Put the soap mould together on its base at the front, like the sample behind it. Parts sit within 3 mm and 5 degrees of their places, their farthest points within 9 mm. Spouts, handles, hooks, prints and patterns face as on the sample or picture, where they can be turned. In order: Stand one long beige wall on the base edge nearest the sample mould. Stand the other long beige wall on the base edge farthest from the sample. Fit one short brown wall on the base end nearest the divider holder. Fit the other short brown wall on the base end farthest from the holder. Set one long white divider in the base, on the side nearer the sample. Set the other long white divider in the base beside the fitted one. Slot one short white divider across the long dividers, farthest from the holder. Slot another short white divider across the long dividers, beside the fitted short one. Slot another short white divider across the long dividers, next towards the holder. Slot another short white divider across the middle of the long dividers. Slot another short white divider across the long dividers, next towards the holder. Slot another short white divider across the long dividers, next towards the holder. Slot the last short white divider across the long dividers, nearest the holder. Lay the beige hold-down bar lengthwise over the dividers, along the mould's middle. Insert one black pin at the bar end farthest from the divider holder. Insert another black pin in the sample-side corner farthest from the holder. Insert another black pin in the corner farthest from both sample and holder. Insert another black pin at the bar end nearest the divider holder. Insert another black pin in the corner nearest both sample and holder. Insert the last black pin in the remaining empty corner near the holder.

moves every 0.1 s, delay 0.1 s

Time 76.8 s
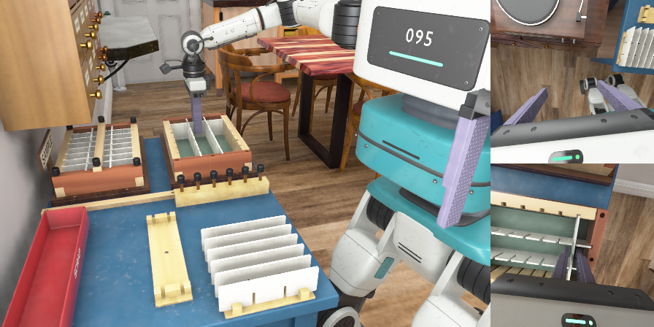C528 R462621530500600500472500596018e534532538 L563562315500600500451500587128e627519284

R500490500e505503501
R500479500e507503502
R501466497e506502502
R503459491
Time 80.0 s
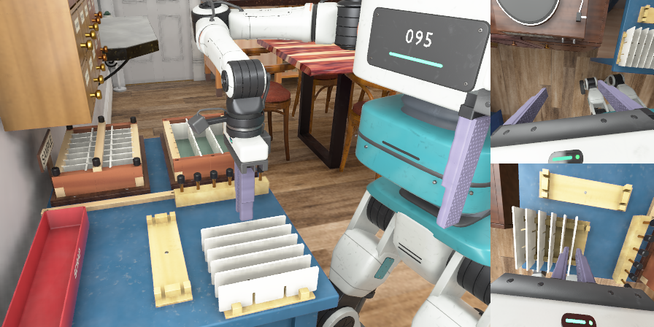C528 R500612404500600500472500596018e482533475 L563562315500600500451500587128e627519284

hold
hold
R500508500
R500516500
R500522500
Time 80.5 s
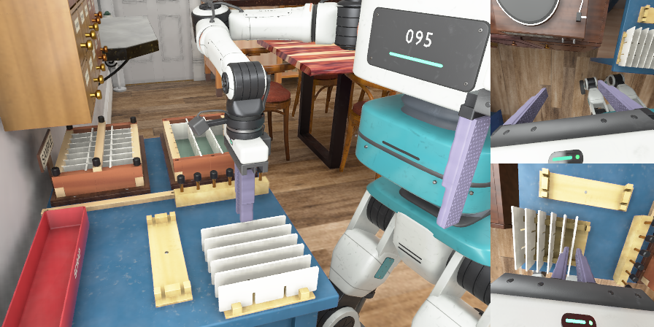C528 R501614404500600500472500596018e482534476 L563562315500600500451500587128e627519284

R500523500
R500518500
R500512500
R500505500
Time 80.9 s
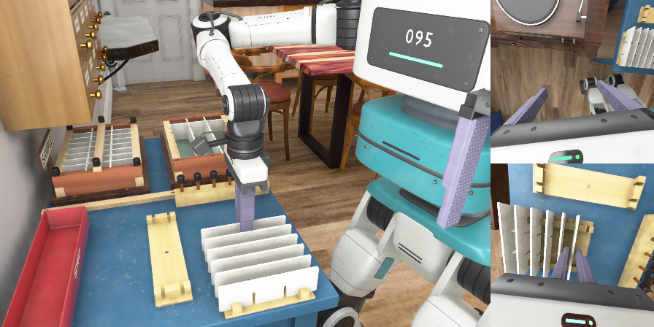C528 R501623404500600500472500596018e482539475 L563562315500600500451500587128e627519284

hold
hold
R500500500500500500482
hold
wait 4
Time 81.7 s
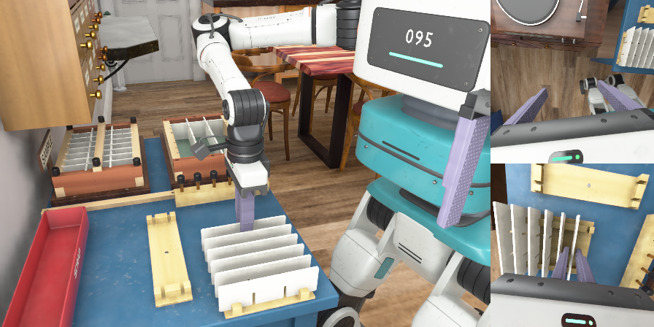C528 R501624404500600500471500596018e482540475 L563562315500600500451500587128e627519284

hold
hold
hold
hold
R500492500
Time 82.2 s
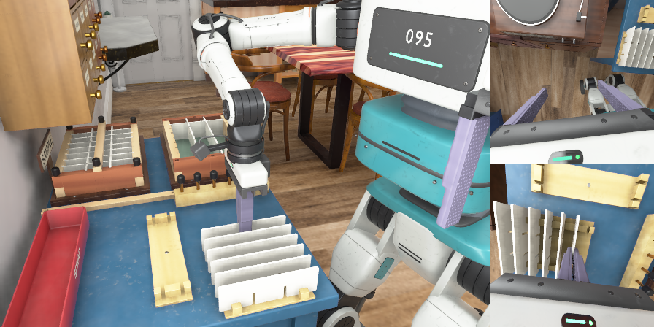C528 R501624404500600500471500596003e482540475 L563562315500600500451500587128e627519284

R500482500
R500468500
R499457502e499477508
R496456513e502477518
